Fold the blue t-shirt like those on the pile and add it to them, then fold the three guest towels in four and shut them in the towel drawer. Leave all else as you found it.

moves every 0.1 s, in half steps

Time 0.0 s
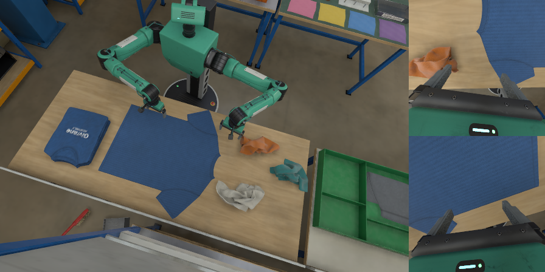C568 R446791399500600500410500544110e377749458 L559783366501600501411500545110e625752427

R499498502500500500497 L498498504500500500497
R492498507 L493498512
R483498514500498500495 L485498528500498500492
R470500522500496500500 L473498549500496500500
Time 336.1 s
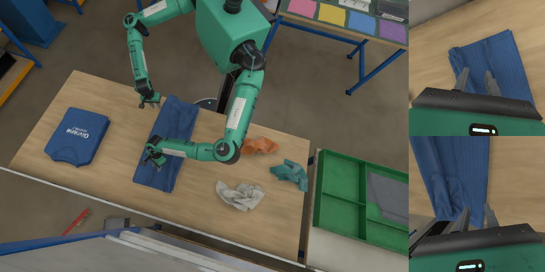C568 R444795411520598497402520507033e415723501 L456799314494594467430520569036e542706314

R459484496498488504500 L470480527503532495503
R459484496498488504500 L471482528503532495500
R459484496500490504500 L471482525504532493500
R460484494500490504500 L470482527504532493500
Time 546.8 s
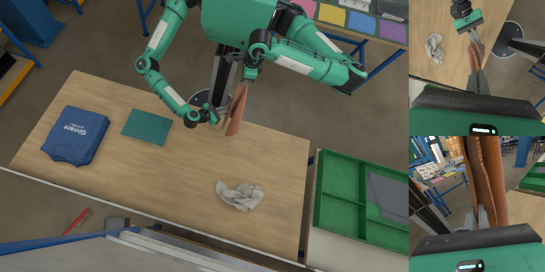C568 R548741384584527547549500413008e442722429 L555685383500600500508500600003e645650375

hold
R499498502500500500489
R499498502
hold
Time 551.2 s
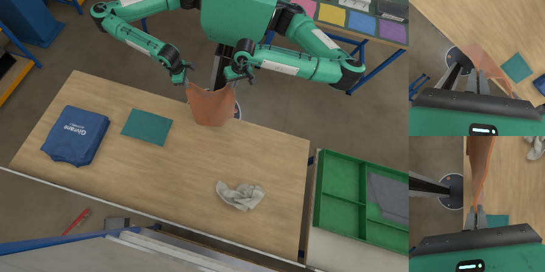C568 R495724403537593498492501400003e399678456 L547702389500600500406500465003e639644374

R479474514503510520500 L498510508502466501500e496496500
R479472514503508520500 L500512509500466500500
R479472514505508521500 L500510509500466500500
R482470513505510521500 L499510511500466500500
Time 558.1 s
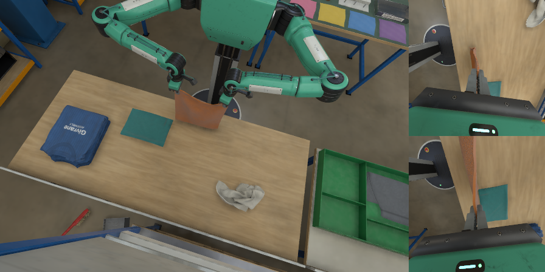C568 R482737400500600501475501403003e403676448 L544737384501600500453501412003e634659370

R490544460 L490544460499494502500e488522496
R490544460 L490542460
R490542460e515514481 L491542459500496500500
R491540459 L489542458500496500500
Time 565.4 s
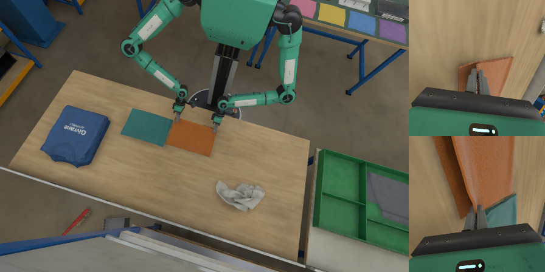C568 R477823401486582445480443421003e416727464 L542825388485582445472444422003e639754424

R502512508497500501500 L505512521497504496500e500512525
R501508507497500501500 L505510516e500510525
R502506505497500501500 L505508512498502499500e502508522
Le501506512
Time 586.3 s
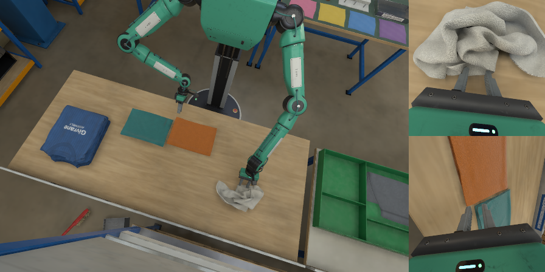C568 R480811412485581443480441422023e411724470 L588831300488589456403500525035e633725388

L493500505
L494502503
hold
L497500505
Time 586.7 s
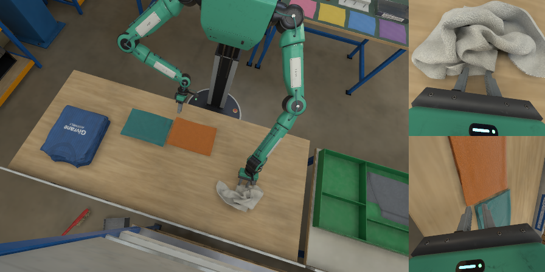C568 R480810412485581443480441422023e411724470 L587831300488589456403500525035e633725388

L497500505500500500503
hold
hold
L500500504502500501497
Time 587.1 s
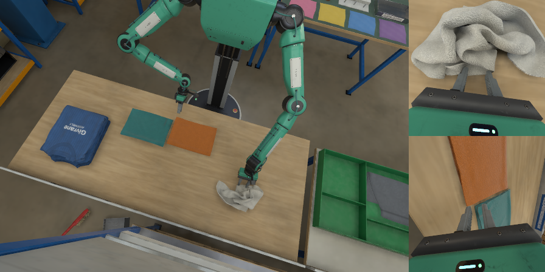C568 R480811412485581443480441422023e411724470 L587831300489589456403500525038e633725388

hold
hold
hold
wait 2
L499500502507494499503
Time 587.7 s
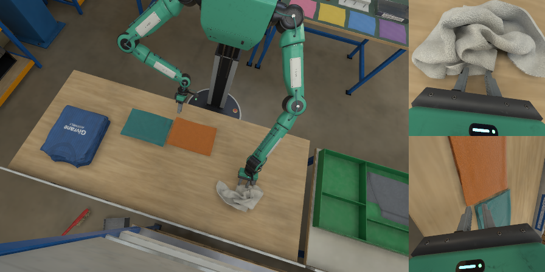C568 R480811412485581443480441422023e411724470 L587831300489589456403500525036e633725387

L500502500513486498500
L498502499515482497497
L498500499517482498500
L500500500519482499500
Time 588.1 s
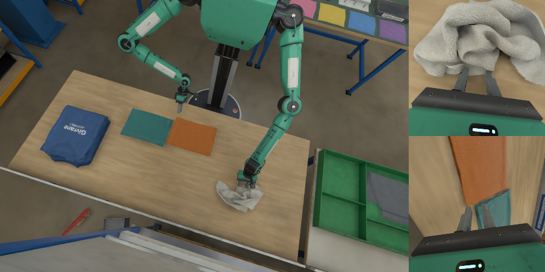C568 R480811412485581443480441422023e411724470 L587831299495593463401500515036e625725386

L500500500518482501500
L501500503512488499500
hold
L501500503500498500503
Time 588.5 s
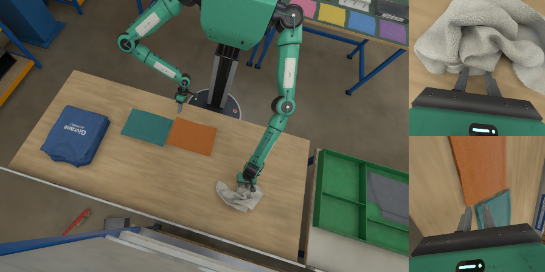C568 R480811412485581443480441422023e411724470 L587831299499596473400500505035e618725385

hold
L501498503500500500497
L501498503500500500490
L500500504500500500505
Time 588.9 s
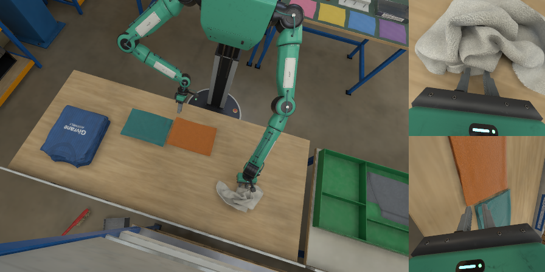C568 R480811412485581443480441422023e411724470 L587831299499596472400500505028e618725385

L500500504501500503509
hold
L503498504500500500500
hold
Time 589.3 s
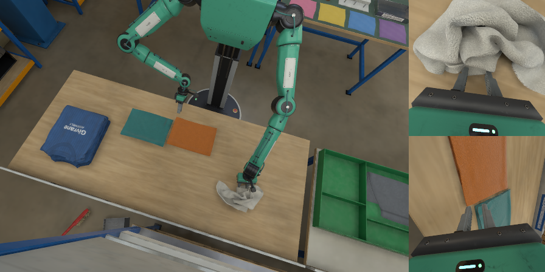C568 R480811412485581443480441422023e411724470 L587831299499596473400500505037e618725385

hold
L501500507504500500500
L502500513511500501500
L502502517515500501500
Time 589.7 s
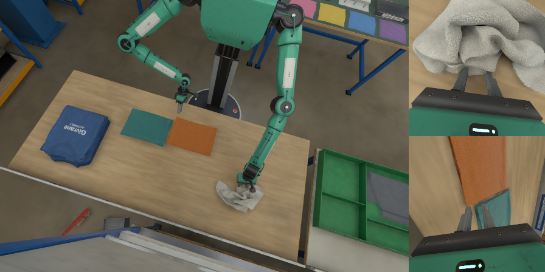C568 R480811412485581443480441422023e411724470 L587831299499597476400500505037e617725384

L501502519516500500500
L500502521517500498500
L501504523519500499500
L501504523513500500500
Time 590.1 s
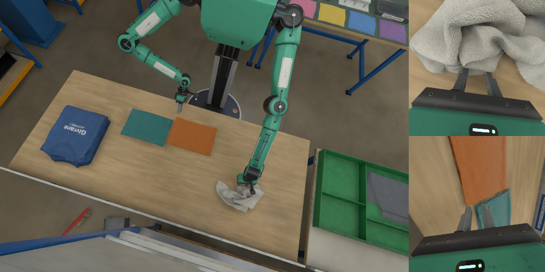C568 R480811412485581443480441422023e411724470 L588831301499599486400500505037e604724384

hold
hold
hold
Le485502503
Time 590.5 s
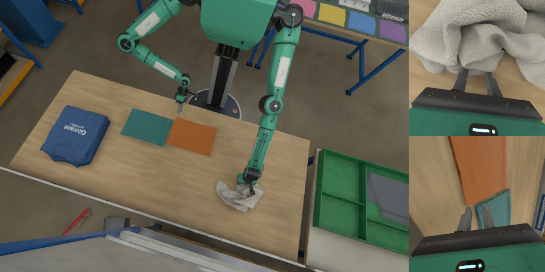C568 R480811412485581443480441422023e411724470 L588831302500599489400500505037e601724384

L502502513
hold
L504502522502498501500
L506502535504498502500
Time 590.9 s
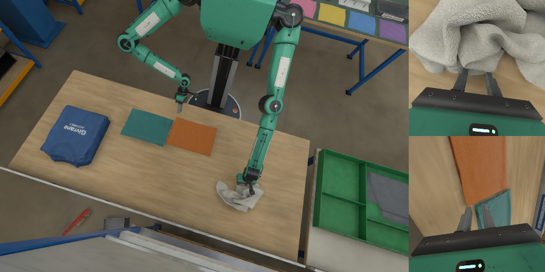C568 R479811412485581443480441422023e411724470 L587831303500599490400501504037e607724384

R504498502500500500500 L512502541505500503500
L508502536508500502500
L504504534512500499500
L503504531513500500500
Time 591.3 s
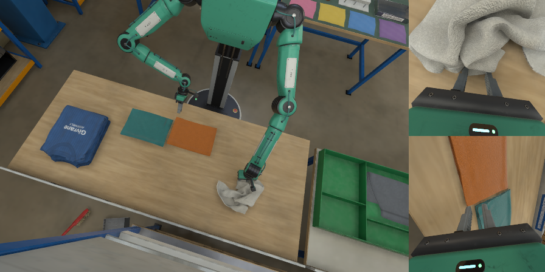C568 R480811413485581443480441422023e411723470 L589831309500600494400500504037e619725385

R500498500 L502504526512500502500
L503504520511500501500
hold
L501504510503498499493
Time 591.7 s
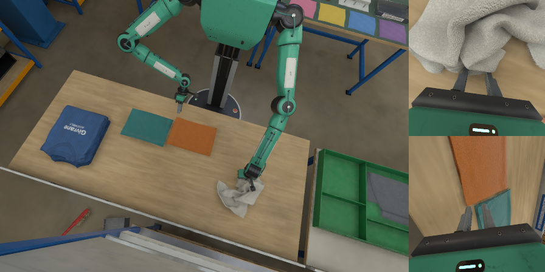C568 R480811412485581443480441422023e411723470 L589831312500600500400500505037e618725385

L504504509
L504504509502500501490
L505504507
L505504507502500501493
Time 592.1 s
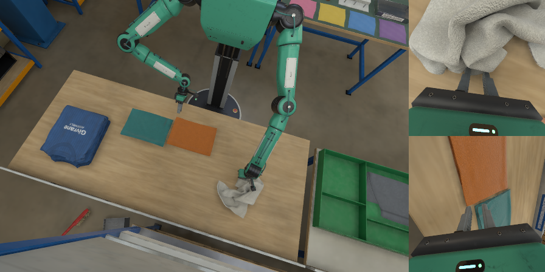C568 R480811412485581443480441422023e411723470 L589831312500600500400500504026e619725385

hold
L503504506502500501495
hold
L503504506500500500494
